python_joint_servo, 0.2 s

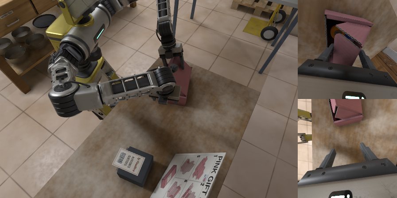R joints 123 48 -118 87 -54 80 119, 481 -226 202, -1 29 -96, 100 5 0, 76. L joints 115 26 -116 106 -90 55 -11, 475 38 125, 33 -20 -92, 94 2 34, 77. Torso joints 382. Base. Camera 552 -661 846, -17 54 -82, 96 27 -2
right.servo_j([2.140, 0.835, -2.062, 1.523, -0.943, 1.392, 2.081])
right.gripper.move(0.076)
left.servo_j([2.005, 0.449, -2.020, 1.848, -1.562, 0.957, -0.185])
left.gripper.move(0.077)
torso.move(0.382)
base.move(0.000, 0.000, 0.000)

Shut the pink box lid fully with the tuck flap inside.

right.servo_j([2.140, 0.834, -2.062, 1.522, -0.943, 1.393, 2.081])
left.servo_j([1.953, 0.423, -1.946, 1.645, -1.307, 1.082, -0.424])
left.gripper.move(0.067)
